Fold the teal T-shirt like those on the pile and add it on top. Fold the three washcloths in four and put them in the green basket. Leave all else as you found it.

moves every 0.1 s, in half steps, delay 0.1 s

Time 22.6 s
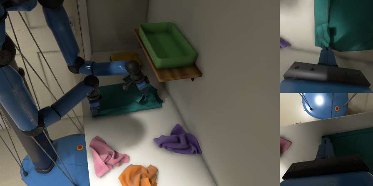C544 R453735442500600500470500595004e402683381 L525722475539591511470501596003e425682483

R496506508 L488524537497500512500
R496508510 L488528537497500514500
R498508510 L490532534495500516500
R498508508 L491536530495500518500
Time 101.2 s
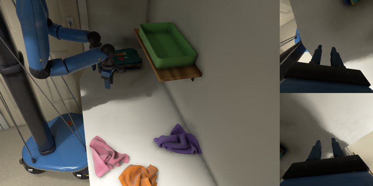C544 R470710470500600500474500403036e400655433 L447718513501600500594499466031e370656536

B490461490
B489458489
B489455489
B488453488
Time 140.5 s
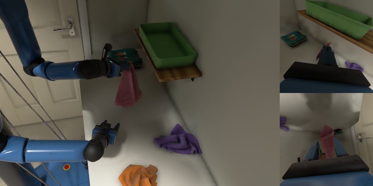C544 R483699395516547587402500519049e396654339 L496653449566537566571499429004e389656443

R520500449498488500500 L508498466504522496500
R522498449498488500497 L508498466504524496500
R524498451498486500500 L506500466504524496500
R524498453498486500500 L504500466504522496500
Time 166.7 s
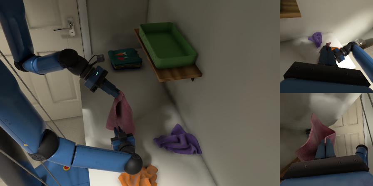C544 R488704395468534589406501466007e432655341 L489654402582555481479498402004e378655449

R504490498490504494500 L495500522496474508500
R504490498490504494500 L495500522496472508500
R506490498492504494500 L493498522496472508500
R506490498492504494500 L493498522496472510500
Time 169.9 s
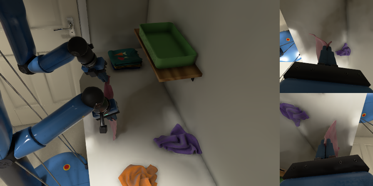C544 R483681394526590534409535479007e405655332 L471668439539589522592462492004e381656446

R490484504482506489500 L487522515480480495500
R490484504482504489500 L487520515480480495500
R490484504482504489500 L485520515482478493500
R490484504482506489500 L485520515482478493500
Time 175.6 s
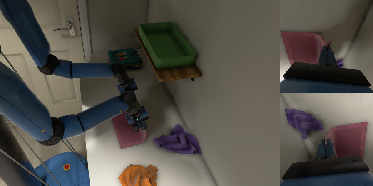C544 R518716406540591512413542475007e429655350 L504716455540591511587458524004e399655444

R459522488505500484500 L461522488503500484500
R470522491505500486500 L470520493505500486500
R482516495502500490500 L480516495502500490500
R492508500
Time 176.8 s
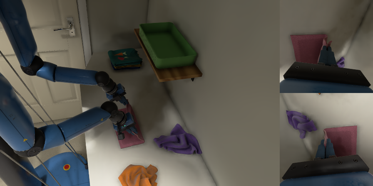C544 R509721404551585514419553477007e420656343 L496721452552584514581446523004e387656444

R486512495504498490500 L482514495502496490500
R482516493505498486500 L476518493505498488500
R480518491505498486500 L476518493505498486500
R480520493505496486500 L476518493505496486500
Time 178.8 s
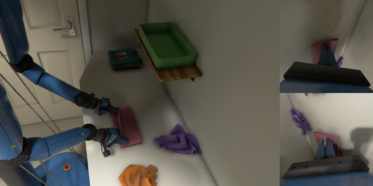C544 R499737399572564525439577479007e412656335 L483737449573564525561423520004e374655446

R502488500500498500522 L496488500500498502525
R494480498 L488480497498500502500
R484472493500500502526 L480472495498500502529
R475464487500502508500 L476466491496496506500
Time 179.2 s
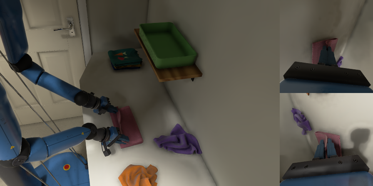C544 R498733399572565525438576479033e410655332 L480733449571566525562425522019e370654447

R471460479499506512500 L475464487492492510514
R477458471503510514500 L481468485485488513500
R486460463507514518500 L491474484479482515500
R488460461507514520500 L497478484477480517500
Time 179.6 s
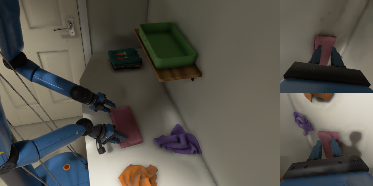C544 R493725394567571522430570484033e403654326 L476726446564573524566432533033e367653449

R488460461507514520503 L499478482475480517500
R490462459507516520500 L499478482475480517503
R492462460505516518500 L501478482477480517500
R498468458505520518500 L505484484481476515500
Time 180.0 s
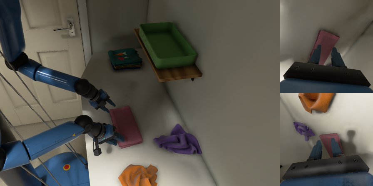C544 R491716385557580519419558496033e396652324 L476722442550585518567449554036e370654447

R506474458507522516500 L511490484483472511500
R514478459505524516500 L515494485485470511500
R516480457505526516500 L519496485485470511500
R516480457505526516500 L521496485485470511500
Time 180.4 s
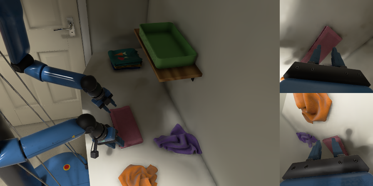C544 R492710376549586514413547513036e395652328 L478719438538591516557463573036e379656446

R514480457505524516500 L521496485486470509503
R514478457505524516500 L519496485486470509500
R514478457505524514500 L519496483485470511500
R514480457505524516500 L519496483485472511500
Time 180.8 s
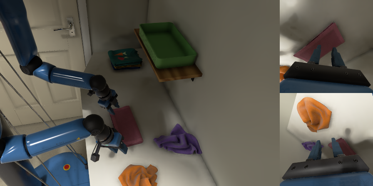C544 R496705364539592510412534534036e397654334 L483719434526596513538478590039e390656443

R514478457505524516500 L519496483485472511500
R514478457505524516500 L519496485487470511500
R514480461505524516500 L519496485488470509500
R512484467503520512500 L515496487488476507500
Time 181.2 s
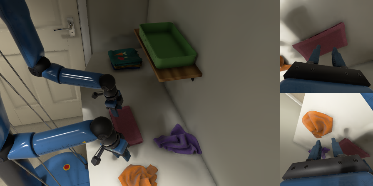C544 R498701356530595508416522549036e404655338 L487718431517598508520488597039e399655442

R507488476502514508500 L510496490492484506500
R503492488 L504498494496492504500
R500498498500502502500
R498500500
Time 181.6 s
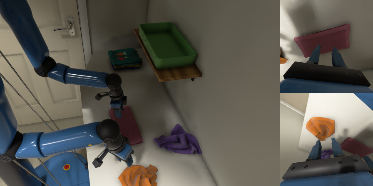C544 R500699352525596507419517557036e407655339 L489717429512599504510494599039e403655441

hold
L500500500500500500503
L504506498500494502500
L508514496498486504505
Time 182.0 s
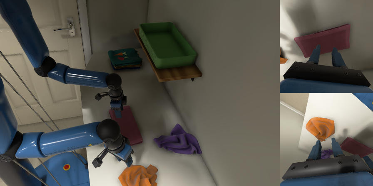C544 R500699352525597507419517557036e407655339 L489718429512599504509494599039e404655441

L514520497496480504500
L518526495496474506505
L518530493496470508500
L518530495494470508503
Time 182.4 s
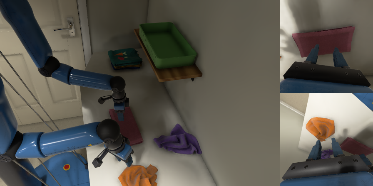C544 R500699352525597507419517557036e407655339 L492723428507600503492497600048e411653440

L518528495494470508500
L516530495496472508500
L512538497498482504500
L508542498498490502500
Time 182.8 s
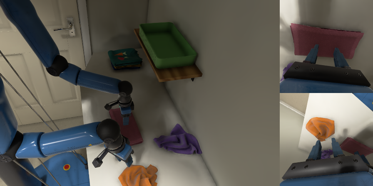C544 R500699352525597507419517557036e407655339 L496730427501600501471500596051e420650439

L504538498
L502528498
L500514500
hold
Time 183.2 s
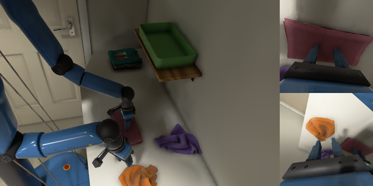C544 R500699352525597507419517557036e407655339 L497738427500600500468500595051e424648438

hold
hold
hold
L500504500
L500506500
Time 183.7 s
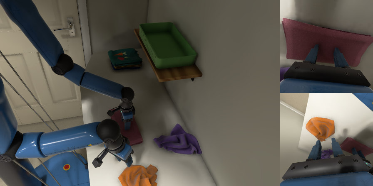C544 R500699352525597507419517557036e407655339 L497738427500600500468500595051e424648438

L500506500
L498506500
L498504500
L500504500500500500493
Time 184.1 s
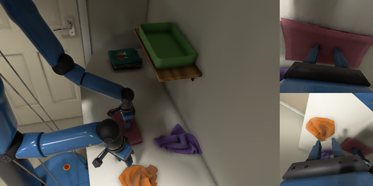C544 R500699352525597507419517557036e407655339 L497739427500600500468500595051e424648438

hold
hold
L498504500500500500504
hold
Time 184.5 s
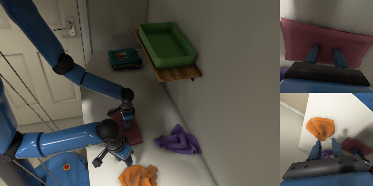C544 R500699352525597507419517557036e407655339 L497740427501600500468500595044e425648438

L498506500
L498506500500500500494
hold
L498504500500500500493
hold
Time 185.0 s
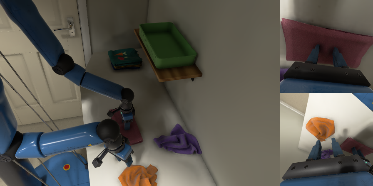C544 R500699352525597507419517557036e407655339 L497740427501600500468500595039e424648438

L498506500
hold
L498506500500500502493
hold
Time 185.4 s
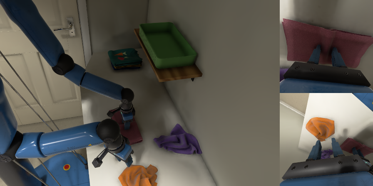C544 R500699352525597507419517557036e407655339 L497740427500600500468500595032e425648438

L498504500
hold
L498506500500500500494
hold
hold
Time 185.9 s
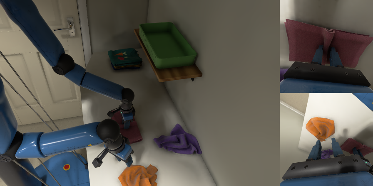C544 R500699352525597507419517557036e407655339 L497740427500600500468500595026e425648438

hold
L498504502500500500492
hold
L498506500
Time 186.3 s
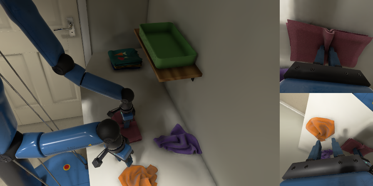C544 R500699352525597507419517557036e407655339 L497740427501600500468500595019e424648438

hold
L498504500500500502493
hold
hold
L498506502
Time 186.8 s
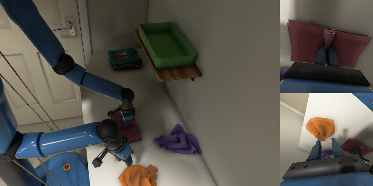C544 R500699352525597507419517557036e407655339 L497740427500600500468500595014e425648438

L498506502500502500493
L498506500500502500493
L498506500500500500495
L498504502500500500495
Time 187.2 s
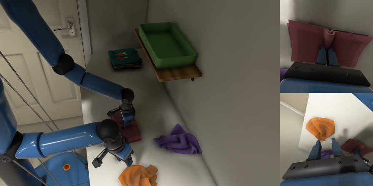C544 R500699352525597507419517557036e407655339 L497740427500600500469500595011e425648438

L498506502500500500495
hold
hold
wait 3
L500484500
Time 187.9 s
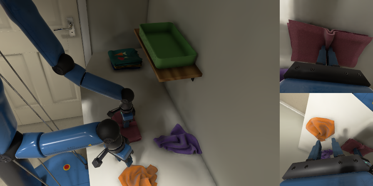C544 R500699352525597507419517557036e407655339 L497740427501600500469500595010e425648438

L498466502
L498444502
L500424500500500502500
L498416500
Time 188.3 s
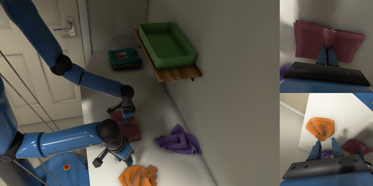C544 R500699352525597507419517557036e407656339 L497730427501600500469500595010e420650439

L500416502
L500428506502508500500
L500440508502516498500
L500452510504522496500
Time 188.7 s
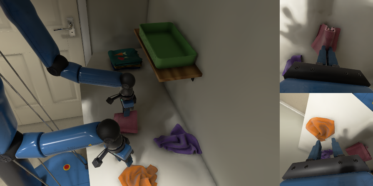C544 R500699352525597507419517557036e407655339 L497713428501600501473500596010e417651439

L501458512504528494500
L499462512504530494500
L499462512506530494500
L499462512506530494500
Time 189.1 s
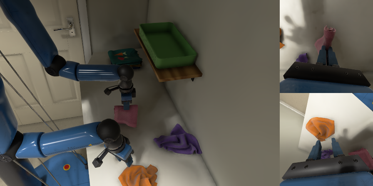C544 R500699352525597507419517557036e407655339 L497704430505600503493497600010e414652440

L501462512504530494500
L501464512504530494500
L499464512506530494500
L499462512506530494500
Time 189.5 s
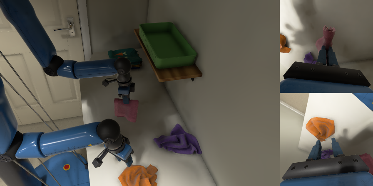C544 R500699352525597507419517557036e407655339 L497696433511599505516493598010e412653440

L499462512504530494500
L499462512504530494500
L499464512506528494500
L502470510504524496500
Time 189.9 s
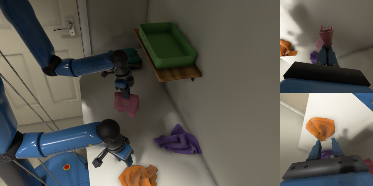C544 R500699352525597507419517557036e407655339 L497687436517598506538488592009e411653441

L500478506502518498500
L500488502502508498500
hold
L500500500
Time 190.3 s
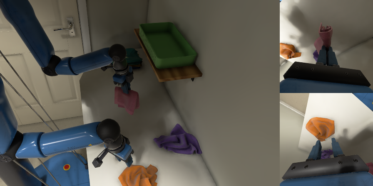C544 R500699352525597507419517557036e407655339 L497683437520598506547485587009e411653441

hold
hold
hold
hold
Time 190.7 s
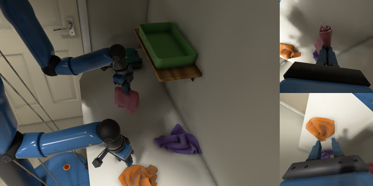C544 R500699352525597507419517557036e407655339 L497683437520598506547485587009e411653441

hold
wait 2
L502488508502506498500
L505476516506514496500
L507464522508520494500
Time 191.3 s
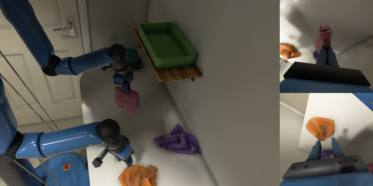C544 R500699352525597507419517557036e407655339 L497681438521598507550484585009e411653442

L509454528512524493500
L510448533514524491500
L510448533512526491500
L510448533512526491500
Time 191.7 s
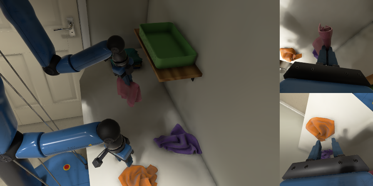C544 R500699352525597507419517557036e407655339 L499671445528595511563473573009e412653443

L510448533514526491500
L510448533514526493500
L511450531514526493500
L511450531512526491500
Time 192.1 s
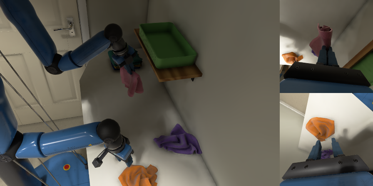C544 R500699352525597507419517557036e407655339 L502660452537592514574462556008e415652444

L511448531512526491500
L509448530514526491500
L509448530514524491500
L510448533512522491500
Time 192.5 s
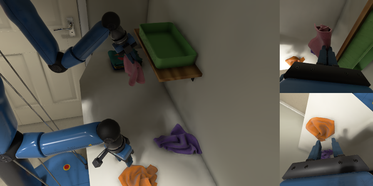C544 R500699352525597507419517557036e407655339 L504649459546588514580452536008e418651446

L510446535510520490500
L510444537508512490500
L510440541507504488500
L510438543505502488500
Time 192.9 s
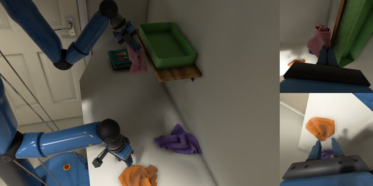C544 R500699352525597507419517557036e407655339 L506636467554583515580444523008e424648450

L510438543503500488500
L510438543505500486500
L510438543505500486500
L510438543505500488500
